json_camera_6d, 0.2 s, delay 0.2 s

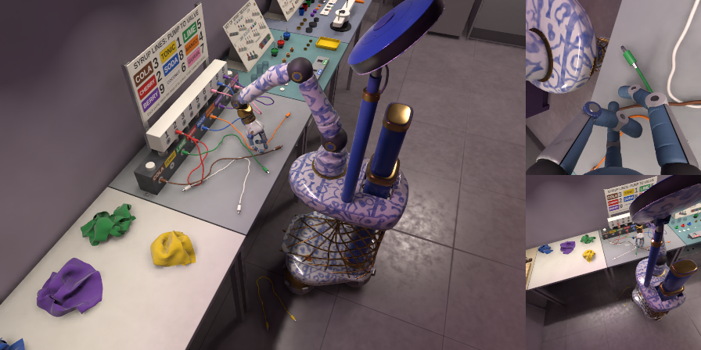R 10 -124 1777, 44 77 45, -71 -1 71, 26, tips 0 29 102, 15 8 147, -15 9 147. Base. Camera 2169, -1 -67 -74
{"arm": {"position": [0.010, -0.124, 1.777], "rotation": [-0.551, 0.633, -0.543, -0.707, -0.009, 0.708], "gripper": 0.026, "thumb": [0.000, 0.029, 0.102], "index": [0.015, 0.008, 0.147], "middle": [-0.015, 0.009, 0.147]}, "base": [0.000, 0.000, 0.000]}

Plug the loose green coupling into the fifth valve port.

{"arm": {"position": [-0.012, -0.081, 1.778], "rotation": [-0.779, 0.476, -0.408, -0.502, -0.083, 0.861], "gripper": 0.025, "thumb": [0.000, 0.029, 0.102], "index": [0.015, 0.008, 0.147], "middle": [-0.015, 0.009, 0.147]}, "base": [0.000, 0.000, 0.000]}
